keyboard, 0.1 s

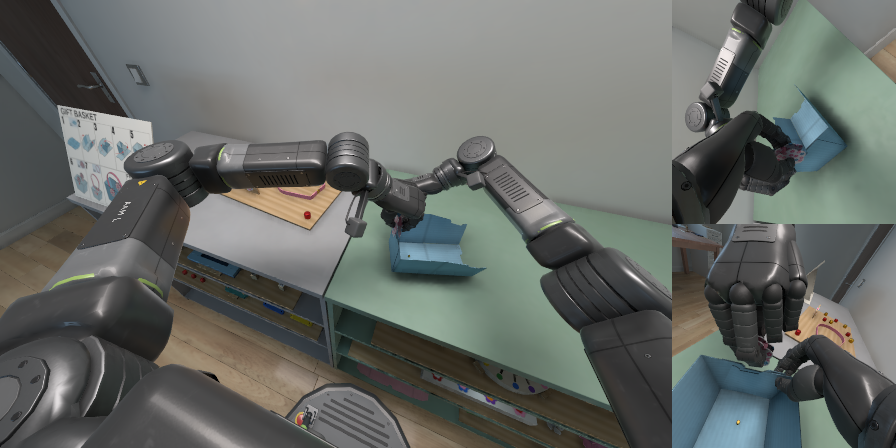R 148 418 404, -26 94 -24, -94 -19 29, 0, tips 14 41 124, 23 55 125, 5 55 124, -10 43 56, -22 42 51. L 137 374 351, 11 94 33, -99 6 14, 7, tips 15 -34 124, 24 -56 126, 6 -57 125, -10 -43 56, -22 -42 51. Base. Head 22 44. Camera 510, -1 73 69, 100 2 0

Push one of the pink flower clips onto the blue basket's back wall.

L> d2 f4 w2 k1 q1 l2 x7
